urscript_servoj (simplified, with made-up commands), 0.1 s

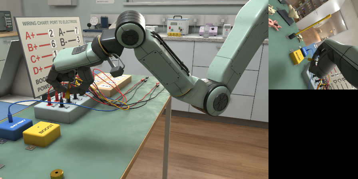R joints -45 28 107 -36 -87 1, 621 345 874, 38 -30 -87, 88 40 25, 0, tips 23 43 128, 25 67 130, 8 54 76, -13 52 67. Torso joints 463. Base. Camera 235 881 1084, 31 -90 -30, -94 -33 1
servoj([-0.7842, 0.4807, 1.8637, -0.6350, -1.5269, 0.0112])
rq_move(255)
set_thumb([0.023, 0.043, 0.128])
set_index([0.025, 0.067, 0.130])
set_middle([0.008, 0.054, 0.076])
set_ring([-0.013, 0.052, 0.067])
set_torso([0.463])
set_base([0.000, 0.000, 0.0000])

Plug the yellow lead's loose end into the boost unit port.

servoj([-0.8009, 0.4987, 1.7519, -0.7218, -1.3840, -0.1607])
set_thumb([0.024, 0.052, 0.124])
set_index([0.027, 0.058, 0.125])
set_middle([0.008, 0.053, 0.076])
set_base([0.000, 0.000, 0.0004])
